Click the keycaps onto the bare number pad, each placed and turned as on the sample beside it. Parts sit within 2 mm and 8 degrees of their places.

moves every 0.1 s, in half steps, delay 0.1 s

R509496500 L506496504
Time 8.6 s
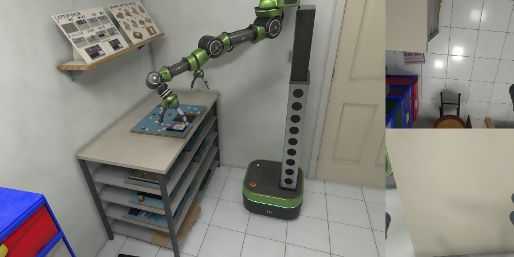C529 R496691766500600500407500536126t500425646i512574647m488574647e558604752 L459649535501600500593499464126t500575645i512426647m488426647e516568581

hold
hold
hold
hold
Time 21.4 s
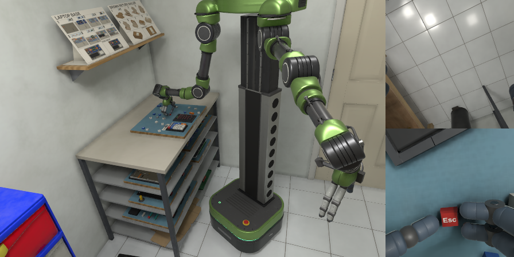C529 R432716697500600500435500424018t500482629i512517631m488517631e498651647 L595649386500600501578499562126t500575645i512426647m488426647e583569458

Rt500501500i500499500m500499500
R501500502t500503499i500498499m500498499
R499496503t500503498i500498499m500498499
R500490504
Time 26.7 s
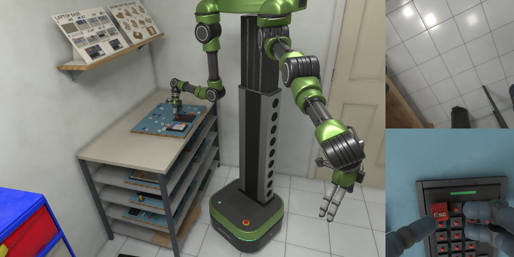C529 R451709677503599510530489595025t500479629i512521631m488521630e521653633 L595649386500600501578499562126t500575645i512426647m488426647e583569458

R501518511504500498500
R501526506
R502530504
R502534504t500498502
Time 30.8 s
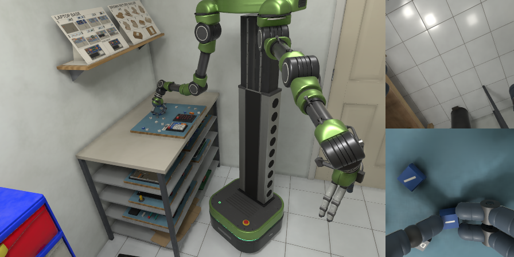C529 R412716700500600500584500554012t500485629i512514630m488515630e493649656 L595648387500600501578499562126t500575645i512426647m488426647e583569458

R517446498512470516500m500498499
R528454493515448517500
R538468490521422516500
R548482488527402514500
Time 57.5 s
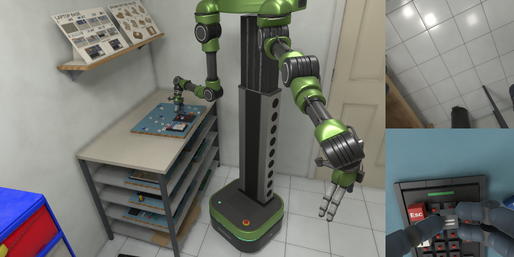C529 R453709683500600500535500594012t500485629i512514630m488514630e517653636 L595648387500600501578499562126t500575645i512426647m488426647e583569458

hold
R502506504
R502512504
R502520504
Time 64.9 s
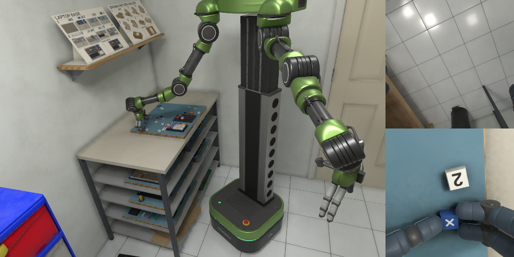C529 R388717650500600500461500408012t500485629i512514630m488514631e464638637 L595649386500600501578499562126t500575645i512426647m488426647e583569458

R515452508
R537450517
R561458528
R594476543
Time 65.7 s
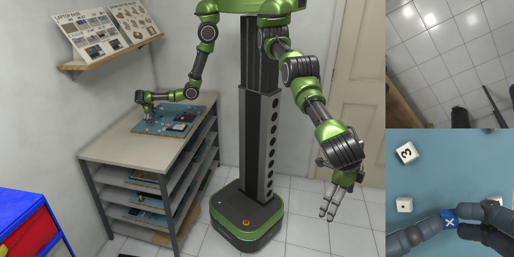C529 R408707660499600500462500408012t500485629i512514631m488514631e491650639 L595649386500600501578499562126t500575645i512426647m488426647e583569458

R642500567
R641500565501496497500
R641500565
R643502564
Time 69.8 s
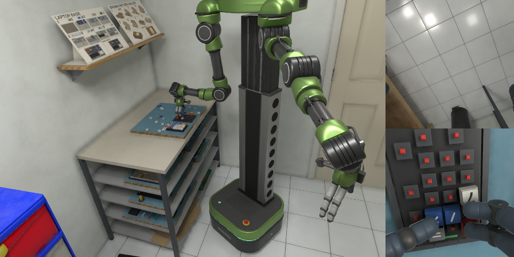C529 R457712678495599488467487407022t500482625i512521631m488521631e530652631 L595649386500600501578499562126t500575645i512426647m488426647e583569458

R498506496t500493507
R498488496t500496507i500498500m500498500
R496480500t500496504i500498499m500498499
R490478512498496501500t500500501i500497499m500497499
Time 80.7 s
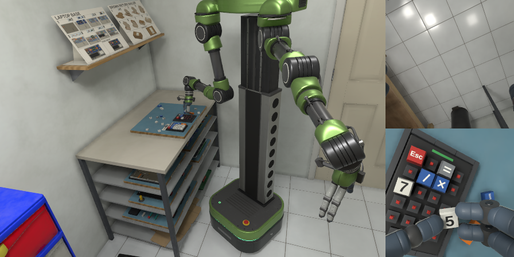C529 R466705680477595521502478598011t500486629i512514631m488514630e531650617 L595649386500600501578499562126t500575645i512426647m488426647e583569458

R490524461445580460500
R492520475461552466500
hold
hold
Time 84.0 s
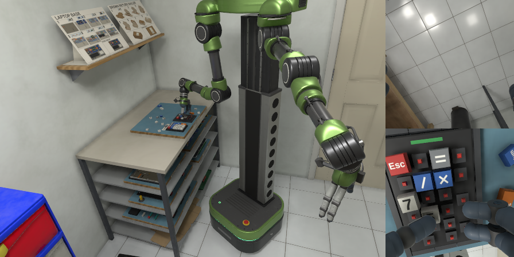C529 R467710678506599513538486591025t500479629i512521631m488521631e528651624 L595649386500600501578499562126t500575645i512426647m488426647e583569458

R501534502
R502532504t500497503
R503526505t500495506
R502506508t500493508
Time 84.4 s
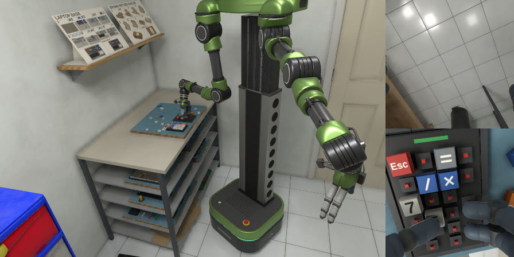C529 R466712677505599513538486592021t500483624i512521631m488521631e528651624 L595649386500600501578499563126t500575645i512426647m488426647e583569458

R503486510t500487509i500505500m500505500
R499478512500502500500t500479508i500510499m500510500
R492478515500506500500t500478506m500509500
R474484528498514501500t500480503
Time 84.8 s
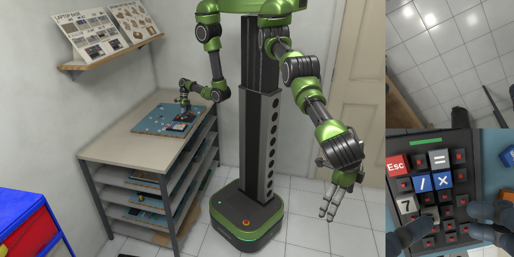C529 R467710678505599512538487591038t500472631i512526631m488527631e528652624 L595648386500600501578499562126t500575645i512426647m488426647e583569458

R457490548498522501500t500495499
R431494574496532502500t500505498
R415498595495542503500t500509497
R402498608495548503500
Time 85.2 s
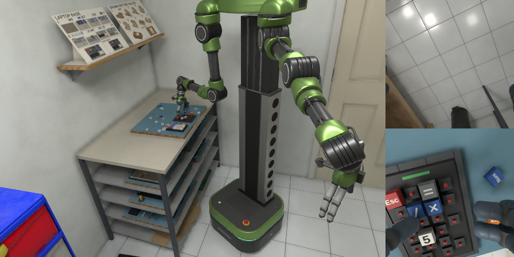C529 R459708686506599511550488586050t500463631i512530630m488530631e523653629 L595649386500600501578499562126t500575645i512426647m488426647e583570458

R396500615495550504500
R396498615495550504500
R395498614496550506500t500501500
R397498613496550506500
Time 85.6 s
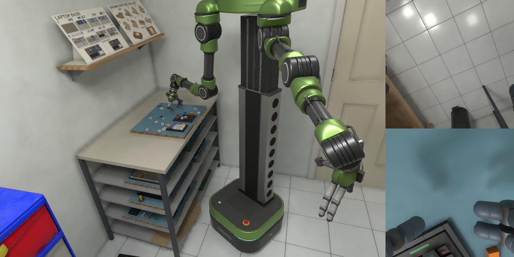C529 R443708703507600506571491570046t500468630i512530630m488531631e509653645 L595648387500600501578499562126t500575645i512426647m488426647e583569458

R397498613497550508500
R397498613497550508500
R398500615497550508500
R396500615497550508500
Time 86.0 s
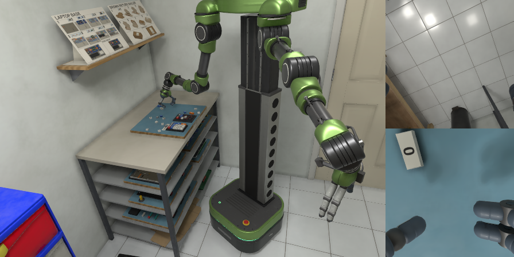C529 R427708721505600502588495548045t500468630i512530630m488531631e496648661 L595648387500600501578499562126t500575645i512426647m488426647e583570458

R399502612499550507500
R412510599499544507500
R430520579501536506500
R456520551
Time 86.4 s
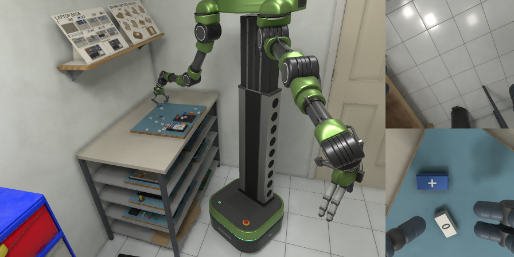C529 R411709738502600499597498523045t500468630i512530630m488531631e483639676 L595648387500600501578499562126t500575645i512426647m488426647e583570458

R477512527502512504500
hold
hold
hold
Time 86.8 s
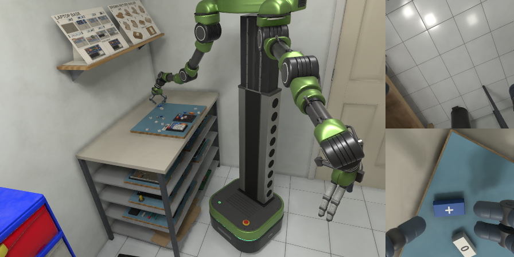C529 R407711742500600500599500516045t500468630i512530630m488531631e478633682 L595648387500600501578499562126t500575645i512426647m488426647e583570458

hold
hold
hold
R501514502
R501526502
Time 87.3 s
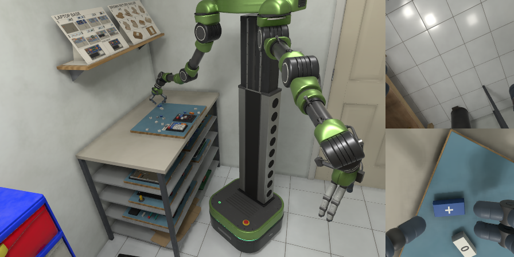C529 R407711742500600500599500516045t500468630i512530630m488531631e478634682 L595648387500600501578499562126t500575645i512426647m488426647e583570458

R501532502
R501530502t500504500i500496500m500496500
R501522502t500505500i500495500m500495500
R499514503t500505500m500495500
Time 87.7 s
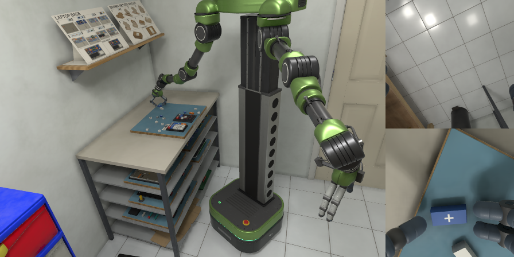C529 R407716742500600500599500516042t500470630i512529630m488529631e477632683 L595648387500600501578499562126t500575645i512426647m488426647e583570458

Rt500505500i500495500m500495500
Rt500505500i500495501m500495500
Rt500501500i500500501m500499500
R503496501t500502499i500499500m500498499
R503492501t500503498i500499499
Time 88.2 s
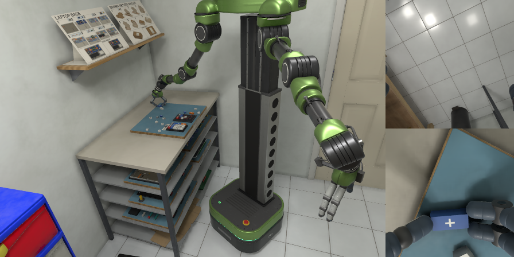C529 R407717743500600500599500516032t500475630i512524631m488524631e476631684 L595648387500600501578499562126t500575645i512426647m488426647e583570458

R502484499t500504498i500497498m500497498
R505468497m500497499
R513452489500502500500
R531450472500506500500
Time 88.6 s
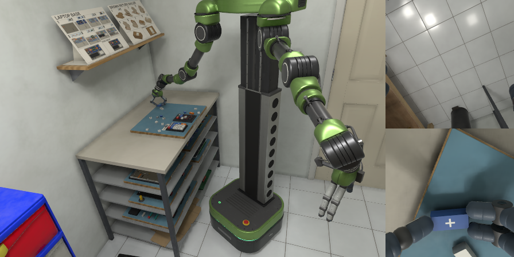C529 R407714742500600500599500516031t500476629i512524630m488524630e478634682 L595648387500600501578499562126t500575645i512426647m488426647e583570458

R553458449500512500500
R580474423500520500500
R602486403500526500500
R617494389499528498500
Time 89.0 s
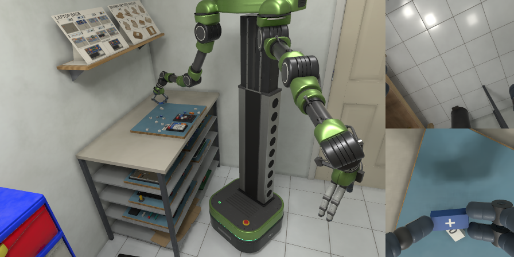C529 R413708736500600500599500511031t500476629i512524630m488524630e486642673 L595648387500600501578499562126t500575645i512426647m488426647e583570458

R622498385499530498500
R623500382497530499500
R623502382497532499500
R623502382498532501500
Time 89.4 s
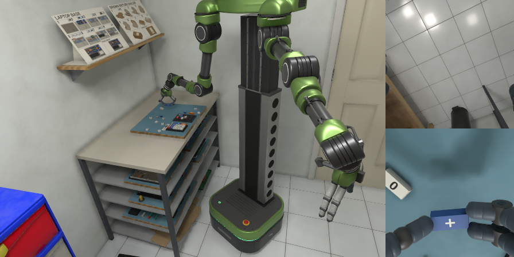C529 R431707718500600501600500495031t500476629i512524630m488524630e504652651 L595648386500600501578499562126t500575645i512426647m488426647e583570458

R624500384500532500500
R622500385500530500500
R619500388499530498500
R605506402499526498500
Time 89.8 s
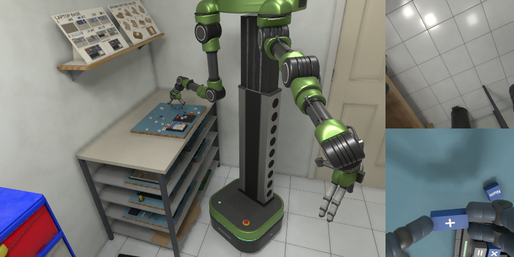C529 R450707699499600500598501478031t500476629i512524630m488524630e523653629 L595649386500600501578499562126t500575645i512426647m488426647e583570458

R584510421499520498500
R553510449499514498500
hold
R510504493
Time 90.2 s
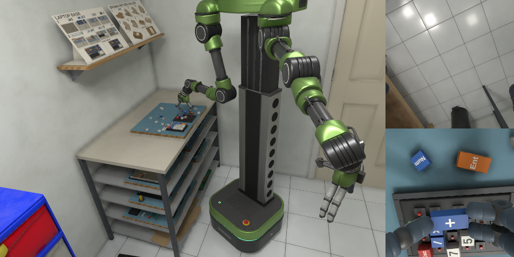C529 R465708685500600500594500466031t500476629i512524630m488524630e536648613 L595649386500600501578499562126t500575645i512426647m488426647e583569458

hold
hold
hold
R501506502500498500500
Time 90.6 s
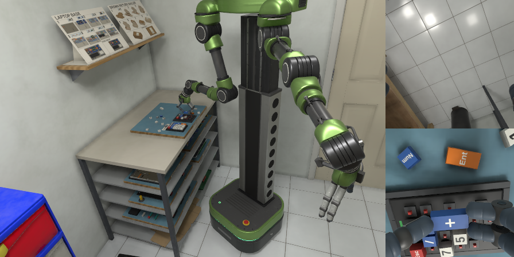C529 R466709683500600500593500464031t500476629i512524630m488524630e537647611 L595648386500600501578499562126t500575645i512426647m488426647e583569458

R499514503
R499522503
R499524503
R499520503
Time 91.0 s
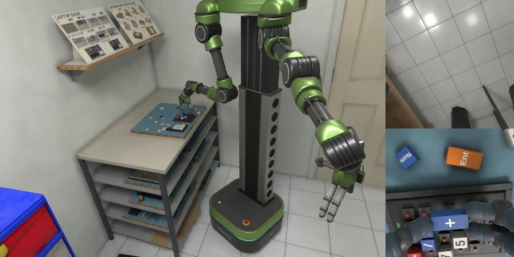C529 R466711683500600500594500465031t500476629i512524630m488524630e537647612 L595649386500600501578499562126t500575645i512426647m488426647e583569458

Rt500502500i500499500
Rt500501500m500499500
Rt500499500i500501500m500501500
Rt500498500i500502500m500502500
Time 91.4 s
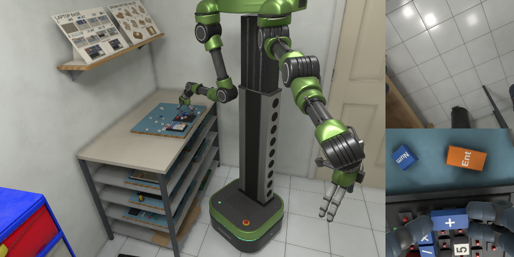C529 R466713683500600500594500465031t500475629i512524630m488524631e537647612 L595649386500600501578499562126t500575645i512426647m488426647e583569458

Rt500496500i500504500m500504500
Rt500496500i500505500m500505500
Rt500495500i500505500
Rm500503500
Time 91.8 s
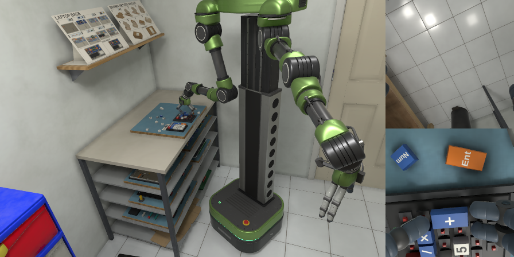C529 R466713683500600500594500465040t500471629i512528630m488528631e537647612 L595649386500600501578499562126t500575645i512426647m488426647e583569458

hold
hold
R502498504
R505488502497500495500
R511478499495500489500
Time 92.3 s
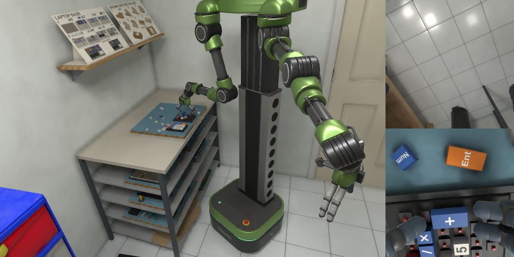C529 R466712683501600500594499465045t500469629i512530630m488530631e537647612 L595649386500600501578499562126t500575645i512426647m488426647e583569458

R528476493493500481500
R540482487491500478500
R539494488493500481500
R526504494
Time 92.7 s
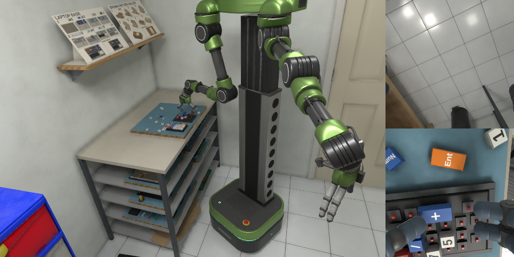C529 R470709682510599497593490465045t500469629i512530630m488530631e537647612 L595649386500600501578499562126t500575645i512426647m488426647e583569458

R511516499
R504526503
R501532502
R503536501
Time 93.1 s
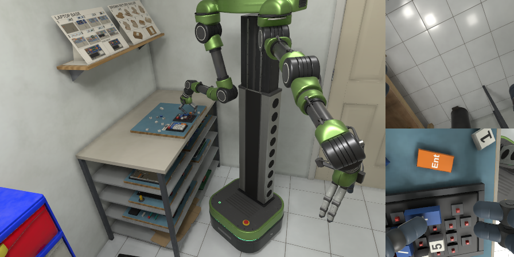C529 R472710681512599496593487466043t500470628i512530630m488530631e537647612 L595649386500600501578499562126t500575645i512426647m488426647e583569458

R504534500t500497503
R507528501
R509508500t500494506
R509490500t500499506i500496501m500496500
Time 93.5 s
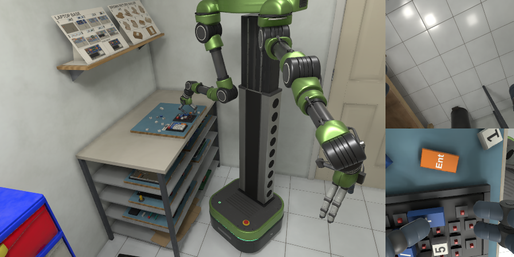C529 R472712681510599497593489466041t500473626i512530630m488530631e537647612 L595649386500600501578499563126t500575645i512426647m488426647e583569458

R506482504497496495500t500507504i500489500m500489500
R499480512498492496500t500500501i500499499m500498499
R487484529499478503500t500504499i500497499m500497499
R475488550502462508500t500504498i500497499m500497499
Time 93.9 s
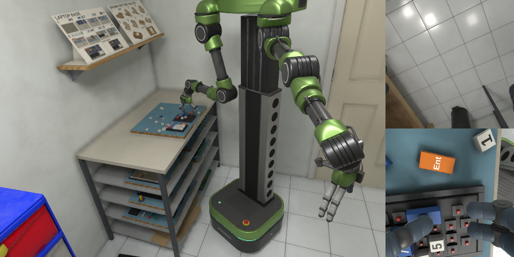C529 R472709682512599496594487468033t500474629i512525630m488525630e536647612 L594648386500600501578499562126t500575645i512426647m488426647e583569458

R464496573502444513500t500503501i500497501m500497501
R455500591502430517500t500504501i500496501m500496501
R454512594500430518500t500499501i500500501m500500501
R460520582499438516500t500503499i500498499m500498499
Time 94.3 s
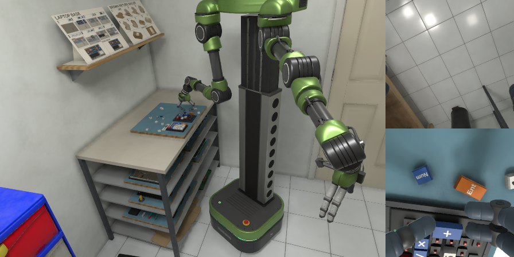C529 R467708692506600500600494497026t500478629i512522631m488522631e528650618 L595649386500600501578499562126t500575645i512426647m488426647e583569458

R475520554499460512500t500501500i500497500m500498500
R488512530t500502499i500498499m500498499
Rt500503499i500498499m500498499
Rt500500501i500500501m500499500
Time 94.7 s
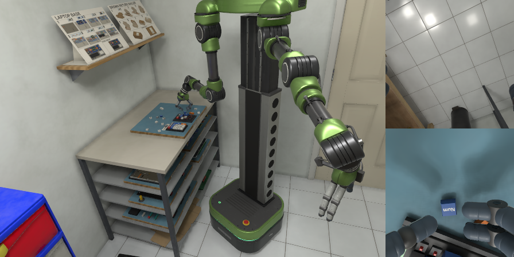C529 R463711701500600500598500519023t500480629i512520630m488520630e520653629 L595648387500600501578499562126t500575645i512426647m488426647e583570458

Rt500501500i500499500m500499500
Rt500499501i500500501m500500501
R499504503
R499514503
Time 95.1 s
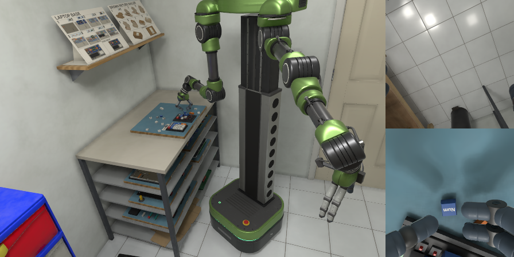C529 R462711701500600500598500520022t500480629i512519630m488519630e520653629 L595649386500600501578499562126t500575645i512426647m488426647e583570458

R500524500500498500500
R502530499
R502530499t500504500i500496500m500496500
R501522502t500505500i500495500m500495500
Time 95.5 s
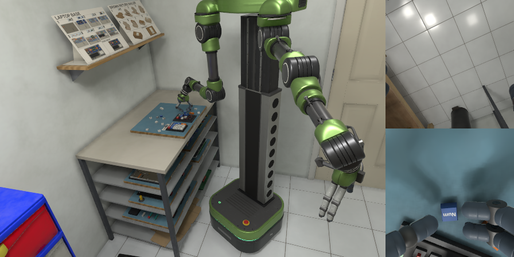C529 R462715701500600500598500520022t500480629i512519631m488519631e520653629 L595648386500600501578499562126t500575645i512426647m488426647e583570458

R500516504t500505500i500495500m500495500
Rt500502500i500498500m500498500
Rt500502499i500498499m500498499
Rt500503499i500498499m500497499
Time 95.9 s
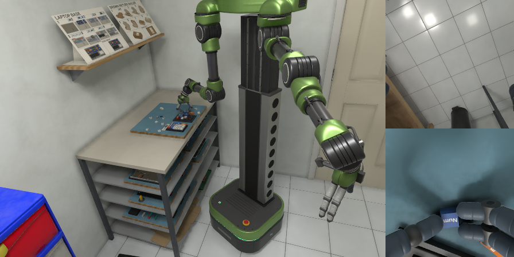C529 R462717701500600500598500520013t500485629i512515631m488515631e520653629 L595649386500600501578499562126t500575645i512426647m488426647e583570458

R501498502i500497499
R501492502t500503499
R501484502
R500468500502496504500
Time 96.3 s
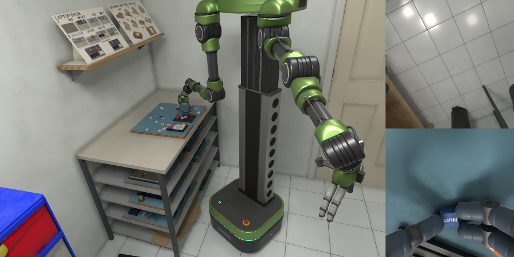C529 R463716701500600500598500520011t500486629i512514631m488514631e520653629 L595649386500600501578499562126t500575645i512426647m488426647e583570458

R499452498505488506500
R499450494511470508500
R498456487516448510500
R497472481520422510500
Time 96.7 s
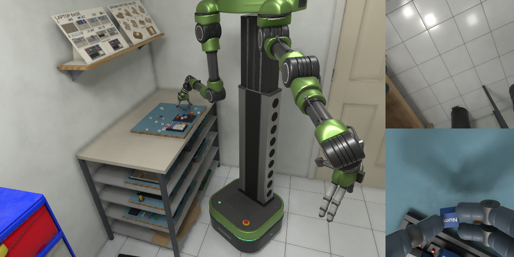C529 R462709700497600504596502529011t500486629i512514631m488514631e521653628 L595649386500600501578499562126t500575645i512426647m488426647e583570458

R496484478524400508500
R494492474529386506500
R493494472530380503500
R493494472533380499500
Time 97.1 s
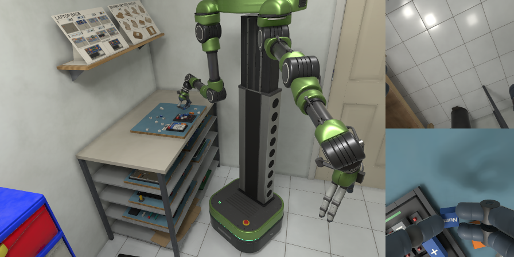C529 R461706696488598514568498574011t500486629i512514631m488514631e521652627 L595649386500600501578499562126t500575645i512426647m488426647e583570458

R493494472537380498500
R492494470543382497500
R494494470547384497500
R494496470550384493500
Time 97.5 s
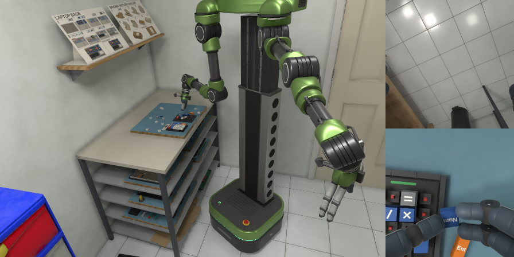C529 R460705692477594524509478597011t500486629i512514631m488514631e523652626 L595648386500600501578499562126t500575645i512426647m488426647e583570458

R494496470551386491500
R493498472547386482500
R493498472541388475500m500497498
R491500473538388468500
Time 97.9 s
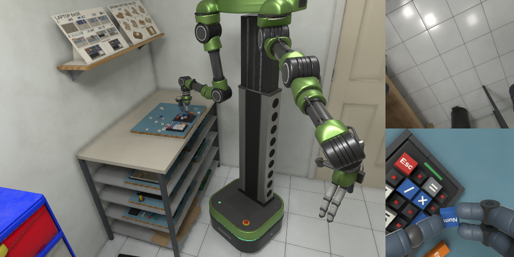C529 R459705687465589530451455575011t500486629i512514631m488514631e530651623 L595649386500600501578499562126t500575645i512426647m488426647e583570458

R491500473535388463500
R492502475533388462500
R492502475530388461500
R492504475524388457500
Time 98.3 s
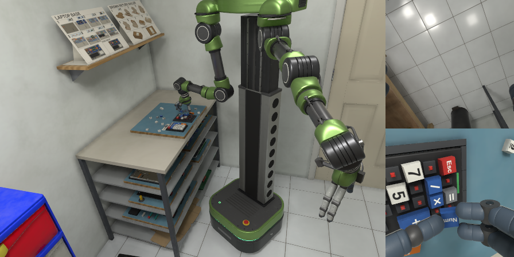C529 R457705682465590526412459522011t500486629i512514631m488514631e533651626 L595648386500600501578499562126t500575645i512426647m488426647e583569458

R490506476519386453500
R489506477514384451500
R489508477508382452500
R489508474504380454500
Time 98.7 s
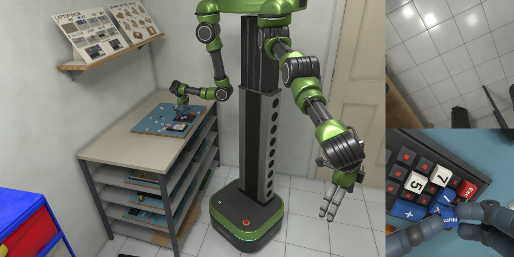C529 R456706678475595516410483461011t500486629i512514631m488514631e534651630 L595649386500600501578499562126t500575645i512426647m488426647e583569458

R490510476499382458500
R492514479494394461500
R495518485490414465500
R496514491490444476500
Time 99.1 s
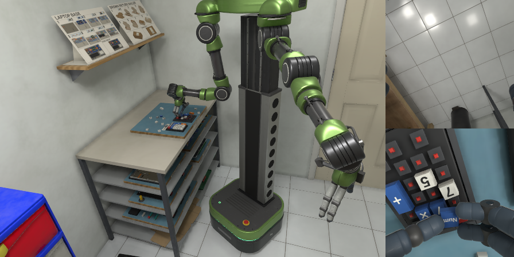C529 R455707674492600504448499415011t500486629i512514631m488514631e533651633 L595649386500600501578499562126t500575645i512426647m488426647e583569458

R498510496493470486500
hold
hold
hold
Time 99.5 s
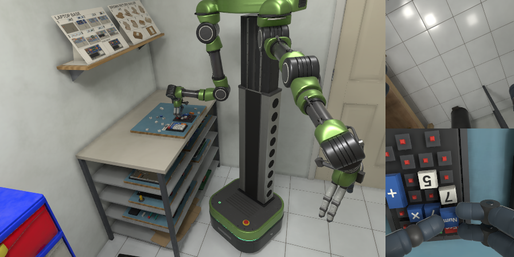C529 R454709672500600500465500407011t500486629i512514631m488514631e531652633 L595649386500600501578499562126t500575645i512426647m488426647e583569458

hold
R500506504500502500500
R498510505500506500500
R498514505
R497514504
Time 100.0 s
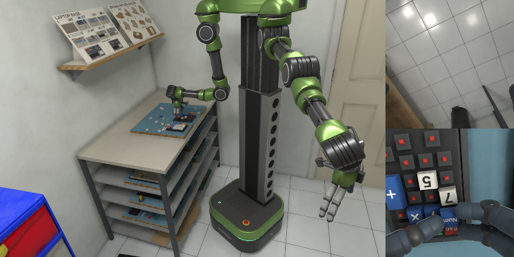C529 R454710673500600500463500407011t500486629i512514631m488514631e531652633 L595649386500600501578499562126t500575645i512426647m488426647e583569458

R499512503
Rt500502499
Rt500501500i500499500m500499500
Rt500499500i500501500m500501500
